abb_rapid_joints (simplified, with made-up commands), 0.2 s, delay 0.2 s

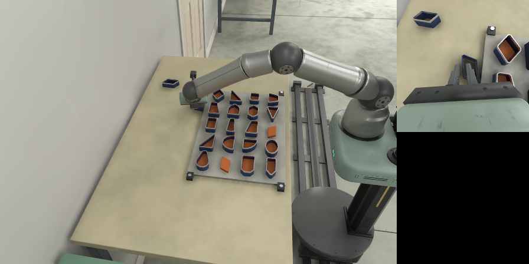R joints -18 58 -22 71 -29 51 101, 718 -79 32, 15 -64 -75, -97 -24 1, 15. Torso joints 507. Base. Camera 441 1004 915, 17 -70 -69, -98 -19 -5
MoveAbsJ [-17.9,58.2,-22.1,70.9,-29.2,51.2,100.9], v10, fine, tool0;
g_MoveTo 15.0;
Set_torso [506.6];
Set_base [0.0,0.0,0.0];

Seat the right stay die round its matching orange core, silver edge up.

MoveAbsJ [-18.0,58.5,-22.1,71.0,-29.2,50.9,101.1], v10, fine, tool0;
